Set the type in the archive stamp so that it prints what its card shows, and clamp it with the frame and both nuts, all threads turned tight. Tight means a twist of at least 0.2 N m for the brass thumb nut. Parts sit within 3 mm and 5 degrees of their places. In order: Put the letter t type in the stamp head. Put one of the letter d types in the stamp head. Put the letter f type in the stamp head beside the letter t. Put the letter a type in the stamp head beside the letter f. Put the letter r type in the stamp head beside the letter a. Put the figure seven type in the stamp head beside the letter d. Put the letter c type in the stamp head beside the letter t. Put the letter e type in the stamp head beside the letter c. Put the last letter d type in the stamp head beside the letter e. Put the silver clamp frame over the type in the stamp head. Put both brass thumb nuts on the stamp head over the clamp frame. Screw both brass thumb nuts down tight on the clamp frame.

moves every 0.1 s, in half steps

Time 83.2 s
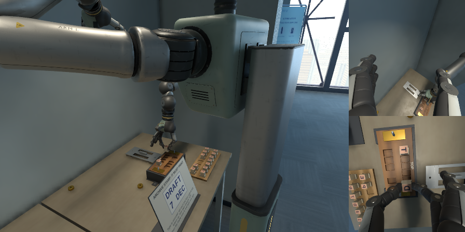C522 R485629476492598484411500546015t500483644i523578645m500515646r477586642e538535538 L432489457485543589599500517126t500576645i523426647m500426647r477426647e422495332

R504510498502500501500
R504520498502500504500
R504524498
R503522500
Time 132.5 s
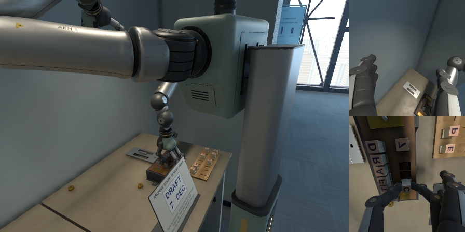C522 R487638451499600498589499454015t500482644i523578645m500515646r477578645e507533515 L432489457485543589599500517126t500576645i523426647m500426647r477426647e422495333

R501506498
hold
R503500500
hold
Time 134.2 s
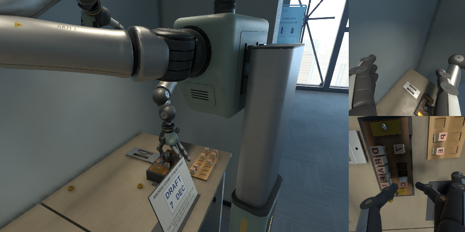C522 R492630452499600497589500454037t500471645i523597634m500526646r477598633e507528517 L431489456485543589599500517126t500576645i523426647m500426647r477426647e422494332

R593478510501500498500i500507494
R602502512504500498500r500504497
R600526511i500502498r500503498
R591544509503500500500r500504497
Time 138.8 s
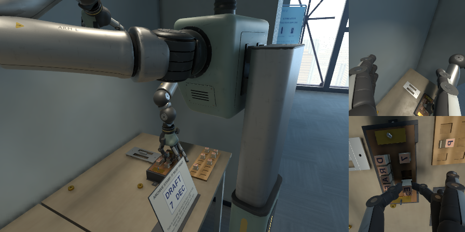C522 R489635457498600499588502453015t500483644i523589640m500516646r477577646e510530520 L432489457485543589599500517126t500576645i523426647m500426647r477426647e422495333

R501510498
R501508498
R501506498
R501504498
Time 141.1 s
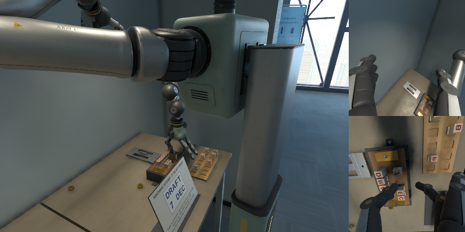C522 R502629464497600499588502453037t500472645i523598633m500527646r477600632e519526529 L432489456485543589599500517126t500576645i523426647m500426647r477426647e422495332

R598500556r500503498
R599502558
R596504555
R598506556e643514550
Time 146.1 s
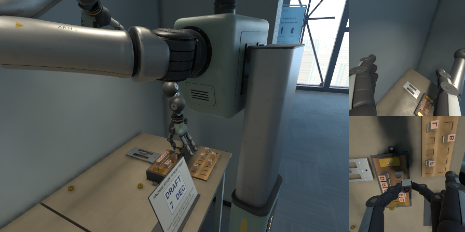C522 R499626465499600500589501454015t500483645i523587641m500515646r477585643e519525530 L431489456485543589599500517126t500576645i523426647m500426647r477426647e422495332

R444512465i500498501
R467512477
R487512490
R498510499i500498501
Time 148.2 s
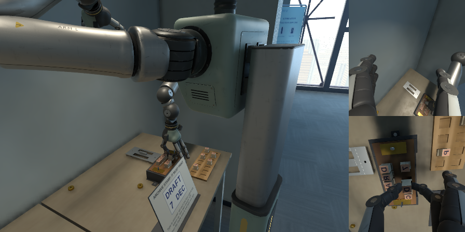C522 R492632461497600499589503454015t500483645i523582644m500515646r477585643e515529525 L432489457485543589599500517126t500576645i523426647m500426647r477426647e422495332

R503520500
R501514498
R501510498
R501506498
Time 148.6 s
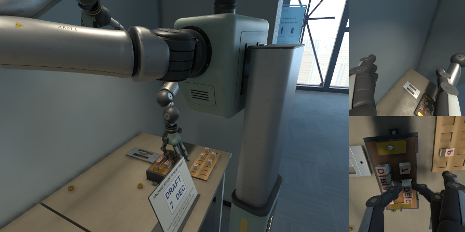C522 R492636461497600499589503454015t500483645i523582644m500515646r477585643e515531524 L432489456485543589599500517126t500576645i523426647m500426647r477426647e422495332

R501504498
R501506498
R503506500
R503506500
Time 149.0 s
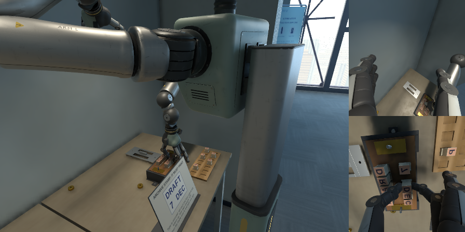C522 R492638461497600499589503454015t500483645i523582644m500515646r477585643e515532523 L432489457485543589599500517126t500576645i523426647m500426647r477426647e422495332

hold
hold
hold
R502500501t500505498m500493497r500502499
R502502501t500501500m500499500r500501500
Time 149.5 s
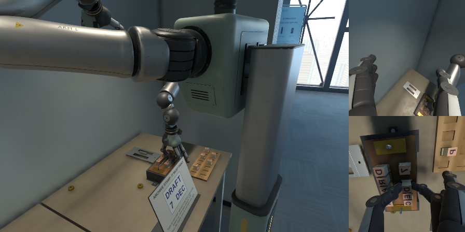C522 R492638461497600499589503454015t500483645i523582644m500515646r477585643e515533523 L432489456485543589599500517126t500576645i523426647m500426647r477426647e422495332

Rt500499500m500501500
Rt500499500
R506498499t500499500m500501500r500499500
R507496498t500498500i500501499m500501500r500501500
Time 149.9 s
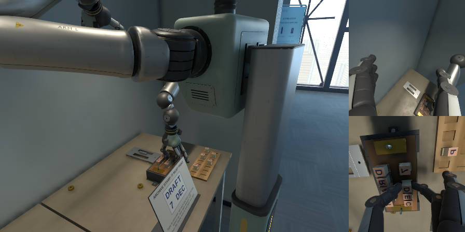C522 R492638461497600499589503454019t500481645i523582644m500517646r477584643e515533523 L432489456485543589599500517126t500576645i523426647m500426647r477426647e422495332

R507488498t500494500i500505497m500505500r500503498
R507482498t500490500i500512492m500509501r500511493
R506476499t500488500i500513491m500512501r500511492
R503470502t500488500i500513491m500512501r500510493
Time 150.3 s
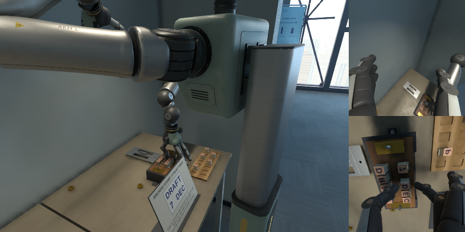C522 R493635460497600499589503454035t500472645i523592637m500525647r477594637e515531524 L432489456485543589599500517126t500576645i523426647m500426647r477426647e422495332

R485458516t500489500i500509494m500512500
R466454532t500488500i500506495m500512500r500505496
R441466551500500497500i500503497
R425484566i500503497r500504497e503466512
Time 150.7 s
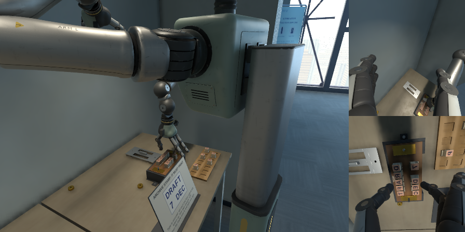C522 R485627467497600499589502454061t500460645i523599632m500539647r477597634e516524527 L432489456485543589599500517126t500576645i523426647m500426647r477426647e422495332

R417498573i500504496r500504497e499476504
R419506574501498498500r500504496e494486498
R417512573r500503497e487492490
R420518570r500504497
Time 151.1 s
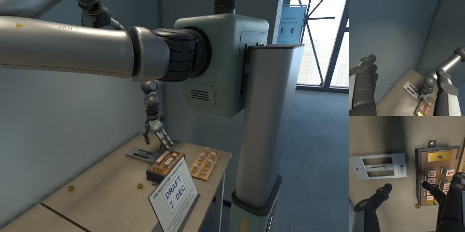C522 R467628483499600499589500454065t500458645i523599632m500541647r477599632e514520527 L432489457485543589599500517126t500576645i523426647m500426647r477426647e422495332

R424530568501500498500
R429542564r500503497
R444554551r500501499
R466558532
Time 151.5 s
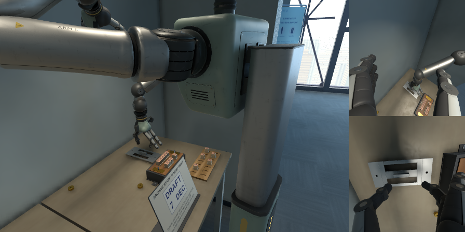C522 R452635495501600499589499454065t500457645i523599632m500541647r477603629e509525520 L432489456485543589599500517126t500576645i523426647m500426647r477426647e422495332

R486544515
R499526504
hold
hold
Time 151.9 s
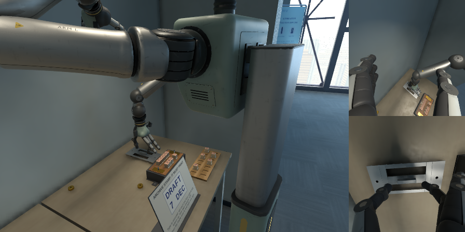C522 R449644498500600500589500454065t500457645i523599632m500541647r477603629e507529516 L432489456485543589599500517126t500576645i523426647m500426647r477426647e422495332

hold
hold
hold
hold
hold
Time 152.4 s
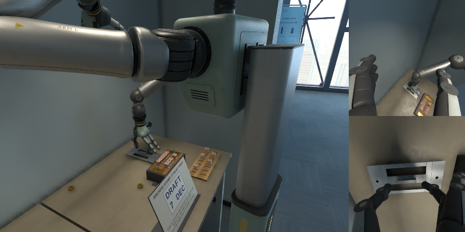C522 R449644498500600500589500454065t500457645i523599632m500541647r477603629e507529517 L432489456485543589599500517126t500576645i523426647m500426647r477426647e422495332

R502508501500502500500
R500516503
R502522501
R502520501
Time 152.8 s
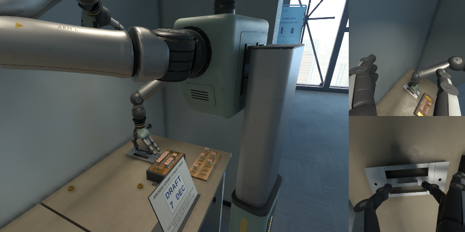C522 R449648499500600500589500454065t500457645i523599632m500541647r477603629e507531515 L432489456485543589599500517126t500576645i523426647m500426647r477426647e422495332

R503520500
R503516500
R504508501
R504506501
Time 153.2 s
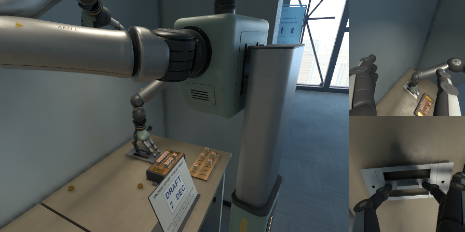C522 R449650498500600500589500454066t500457645i523599632m500541647r477603629e506533513 L432489456485543589599500517126t500576645i523426647m500426647r477426647e422495332

hold
hold
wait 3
R504502501
R506498502
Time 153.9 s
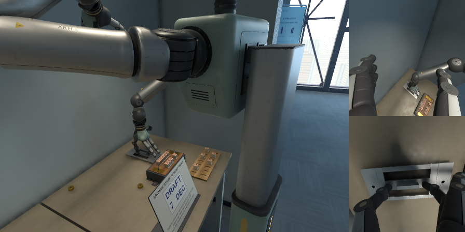C522 R449650498500600500589500454066t500458645i523599632m500541647r477603629e506534513 L432489456485543589599500517126t500576645i523426647m500426647r477426647e422495332

hold
R504498501
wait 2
Rt500501500i500504497m500498500
Rt500505500m500495500
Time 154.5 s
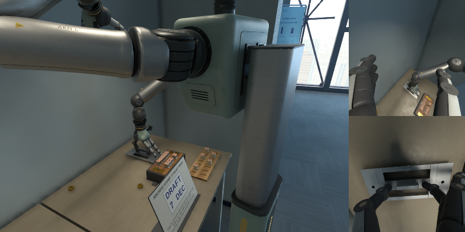C522 R449650499500600500589500453066t500457645i523599632m500541647r477603629e507533514 L432489456485543589599500517126t500576645i523426647m500426647r477426647e422495332

Rt500509500m500491500
Rt500511500m500489500
R503498500t500512500m500489500
Rm500499500
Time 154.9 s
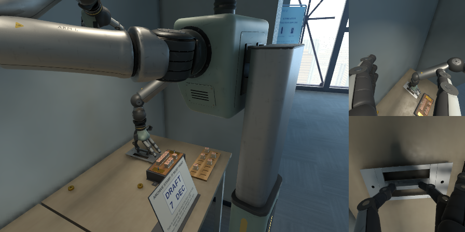C522 R449650498500600500589500454047t500467645i523602629m500532647r477603629e507533514 L432489456485543589599500517126t500576645i523426647m500426647r477426647e422495332

Rt500504499i500498501m500491498r500498502
Rt500508497i500495504m500481494r500494505
Rt500513496i500494505m500473492r500494505
Ri500494505m500476492r500494505
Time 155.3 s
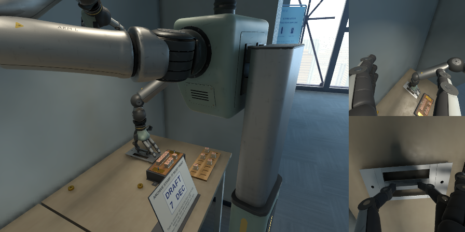C522 R449650499500600500589500454045t500468645i523598633m500530646r477598633e507533514 L432489456485543589599500517126t500576645i523426647m500426647r477426647e422495332

Rt500517495i500494505m500475492r500494505
Ri500493505r500494505
Rt500517496i500493504r500493505
Ri500493504
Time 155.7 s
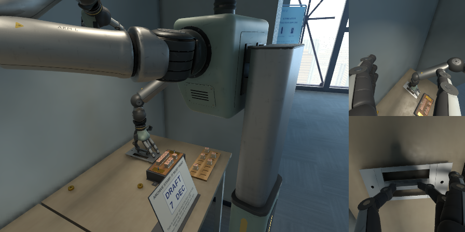C522 R449650499500600500589500453044t500468645i523590639m500530646r477592638e507533514 L432489456485543589599500517126t500576645i523426647m500426647r477426647e422495332

Ri500493504
Ri500493504r500498501
R503496500i500493504r500498501
R503488500i500494503r500497501
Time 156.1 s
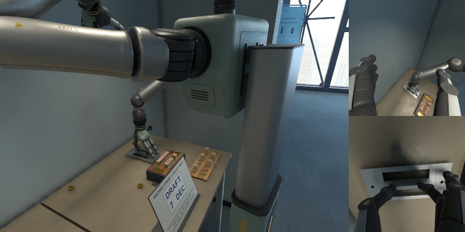C522 R449650499500600500589500454044t500468645i523583643m500530646r477588641e507533514 L432489456485543589599500517126t500576645i523426647m500426647r477426647e422495332

R504476501r500497502
R504460501r500496502
R506444499500498500500
R514428491500488500500
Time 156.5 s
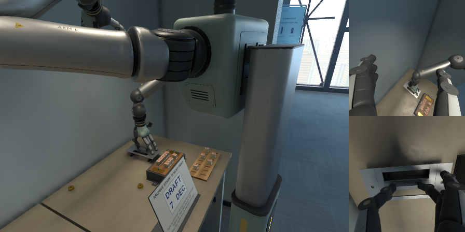C522 R449642498500600500589500454044t500468645i523578645m500530646r477583643e508528517 L432489457485543589599500517126t500576645i523426647m500426647r477426647e422495332

R523420480500474500500i500499500r500497501
R535424471500460500500e506438525
R546434462500450500500r500497501
R555446454500440500500
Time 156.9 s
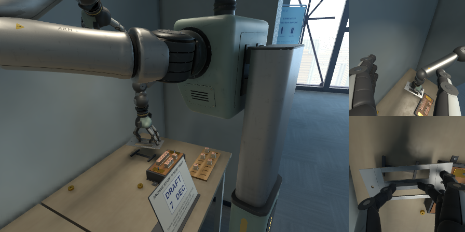C522 R456627492500600500598501480044t500468645i523577645m500530646r477580644e510516524 L432489456485543589599500517126t500576645i523426647m500426647r477426647e422495333

R557460451500434500500
R559472449498432499500
R557480451498434499500
R557488451500434500500
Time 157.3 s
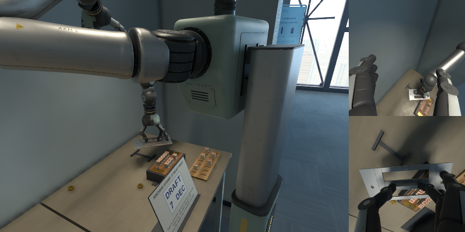C522 R468620481499600500595501530044t500468645i523577645m500530646r477579645e511508526 L432489456485543589599500517126t500576645i523426647m500426647r477426647e422495333

R557494451500434500500
R559502449498434499500
R557510451498436499500e480496483
R553522457500442500500
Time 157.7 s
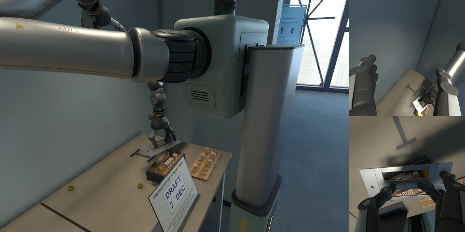C522 R478620471499600500573500568044t500468645i523577645m500530646r477579645e509506523 L432489456485543589599500517126t500576645i523426647m500426647r477426647e422495333

R545530461500450500500
R532530474500466500500
R518526486500480500500
R509520494
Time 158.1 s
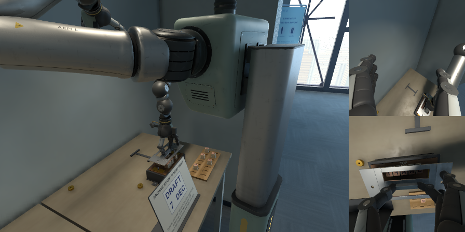C522 R486627464499600501547500588044t500468645i523577645m500530646r477579645e506510519 L432489456485543589599500517126t500576645i523426647m500426647r477426647e422495332

R507516498499498502500
R503510500
R502506501500500500500
hold
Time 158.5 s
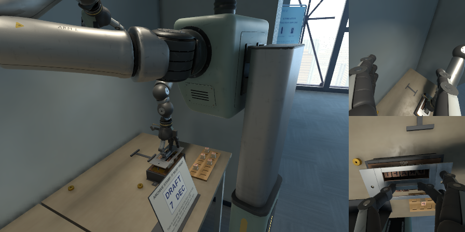C522 R487630464499600500546500589044t500468645i523577645m500530646r477579645e506513519 L432489457485543589599500517126t500576645i523426647m500426647r477426647e422495333

hold
hold
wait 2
R501498498
R497500498500498497500
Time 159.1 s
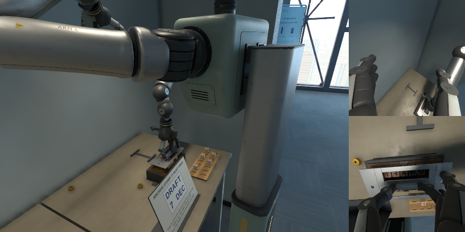C522 R487631464499600500546500589044t500468645i523577645m500530646r477579645e505513519 L432489457485543589599500517126t500576645i523426647m500426647r477426647e422495332

R495500496
R495502496500498497500
R498506499
R503508500
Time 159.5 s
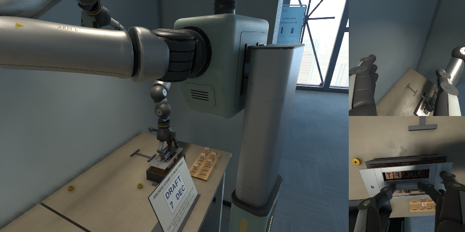C522 R485632463501600500545499589044t500468645i523577645m500530646r477579645e504514517 L432489456485543589599500517126t500576645i523426647m500426647r477426647e422495332

R503506500
R503504500
R504502501
R506500502
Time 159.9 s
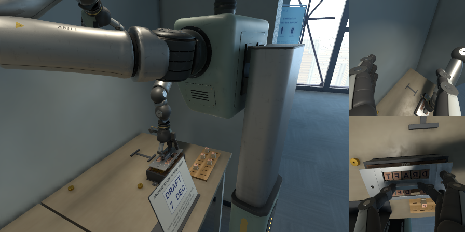C522 R485633463501600500545499589044t500468645i523577645m500530646r477579645e504515517 L432489457485543589599500517126t500576645i523426647m500426647r477426647e422495333

R504500501
R500502500
R500504500
R504506501
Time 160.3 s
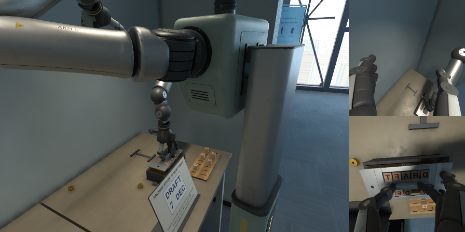C522 R485634463501600500545499589044t500468645i523577645m500530646r477579645e504515517 L432489456485543589599500517126t500576645i523426647m500426647r477426647e422495332

R504504501
hold
hold
hold
R503504500
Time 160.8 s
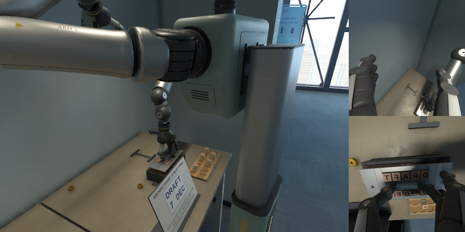C522 R486635463501600500545499589044t500468645i523577645m500530646r477579645e504516517 L432489456485543589599500517126t500576645i523426647m500426647r477426647e422495332

R503508500
R503510500
R503510500
R503508500
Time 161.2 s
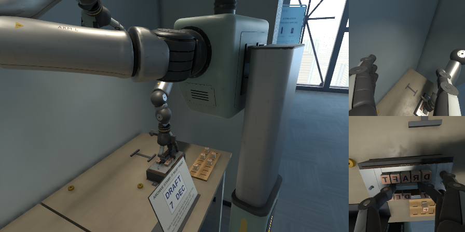C522 R486638463501600500545499589044t500468645i523577645m500530646r477579645e504518517 L432489456485543589599500517126t500576645i523426647m500426647r477426647e422495332

hold
R502500501
hold
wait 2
Li500495498r500495498
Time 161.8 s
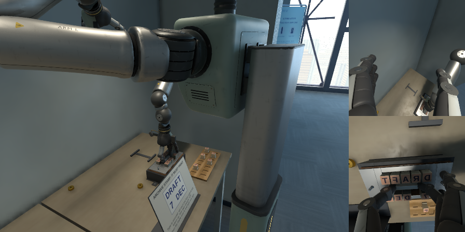C522 R485638463501600500545500589044t500468645i523577645m500530646r477579645e505518517 L432489456485543589599500517126t500576645i523426647m500426647r477426647e422495332

Li500487494r500487494
Li500481490r500481490
Li500485491r500485491
Li500487491r500487491
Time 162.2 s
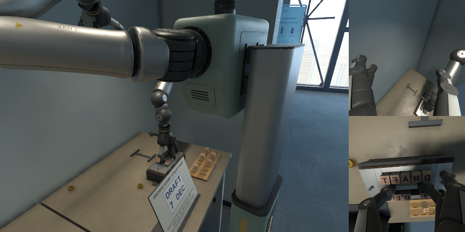C522 R485638464501600500545500589044t500468645i523577645m500530646r477579645e505518517 L432489456485543589599500517126t500576645i523409638m500426647r477409638e422495332

Li500489491r500489491
hold
Li500495496r500495496
R503500500t500513497m500481495r500499500 L501500498t500498500m500502500
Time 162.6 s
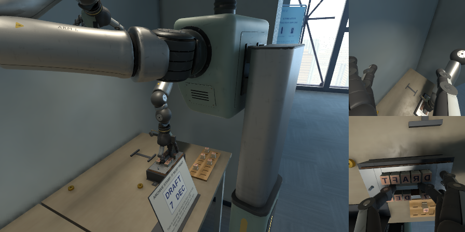C522 R485638464501600500545500589044t500468645i523577645m500530646r477579645e505518517 L432489456485543589599500517126t500576645i523398629m500426647r477398629e422495332

Rt500504499m500493499r500499500 L489512492t500495500m500505500
Rt500499500m500501500r500501500 L474530485t500492500m500508500
Rr500501500 L460552480498496489500t500490500m500510500
R503498500t500499500 L454572475495490476500t500490500m500510500
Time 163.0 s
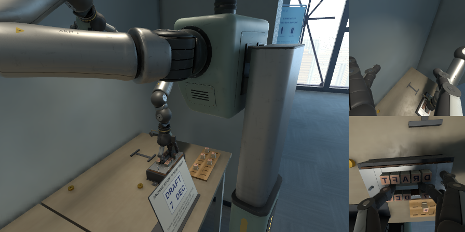C522 R486638463501600500545499589048t500467645i523577645m500532646r477579645e504518517 L426496454485544589598497518115t500568645i523397629m500435647r477397629e425499326

R503494500t500499500m500500499 L455584476492482464500t500491500m500510500
R502488501t500497500m500502500 L460586480489474454500t500493500m500510500
R502478501t500495500i500508496m500505500r500508496 L463584482489468449500t500494500m500511500
R503466500500502500500i500514492m500505500r500514492 L463588482487464445500t500494499m500511500
